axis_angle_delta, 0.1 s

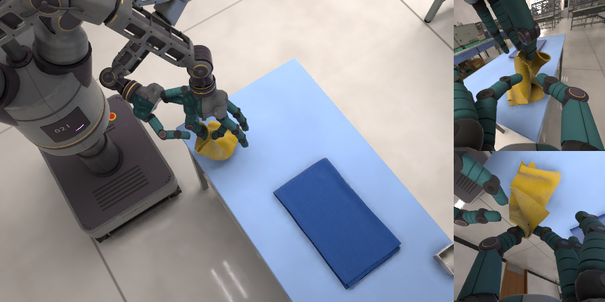R 479 424 954, 21 -11 -97, 57 82 3, 2, tips 0 -18 233, 37 124 232, 0 12 235, -37 124 232. L 389 380 912, 89 43 -17, 39 -90 -20, 35, tips 0 33 232, 37 -164 207, 0 -30 235, -37 -163 208. Camera 1093 176 2396, -34 17 -93, 54 84 -5

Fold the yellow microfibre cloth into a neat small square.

right position: 0.0 -0.1 0.0; rotation: -0.34 0.33 -0.88 0.1; gripper: 0.0; thumb: 0.0 1.1 -0.4; index: 0.0 0.0 0.0; middle: 0.0 -1.2 -0.5; ring: 0.0 -0.1 0.0
left position: 1.9 0.9 -0.4; rotation: -0.24 0.40 0.88 0.6; gripper: 3.5; thumb: 0.0 0.0 0.0; index: 0.0 0.1 0.0; middle: 0.0 0.0 0.0; ring: 0.0 -0.2 -0.2
